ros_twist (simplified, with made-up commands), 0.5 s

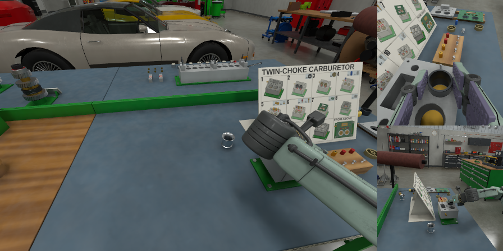R 452 -421 990, 14 -83 -54, -99 -16 0, 39. Base. Head -15 39. Camera 239 -22 1327, 75 -19 -63, -25 -97 0

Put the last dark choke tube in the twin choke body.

twist: {linear: {x: 0.000, y: 0.000, z: 0.007}, angular: {x: 0.00, y: 0.00, z: 0.00}}
gripper: {position: 0.052}
cmd_vel: {linear: {x: 0.000, y: 0.000}, angular: {z: 0.000}}
head: {pan: 0.00, tilt: 0.00}
